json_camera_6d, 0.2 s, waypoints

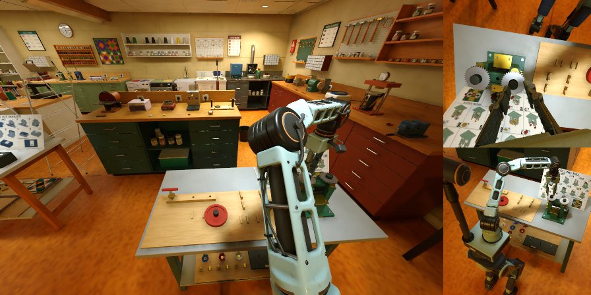R 387 103 658, 0 84 54, -89 24 -38, 36. Base. Camera 677, 0 -84 -54
{"arm": {"position": [0.387, 0.103, 0.658], "rotation": [0.456, 0.480, -0.750, -0.890, 0.245, -0.384], "gripper": 0.036}, "base": [0.000, 0.000, 0.000]}

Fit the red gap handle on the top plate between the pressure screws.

{"arm": {"position": [0.344, 0.097, 0.656], "rotation": [0.521, 0.460, -0.719, -0.854, 0.280, -0.439], "gripper": 0.026}, "base": [0.000, 0.000, 0.000]}
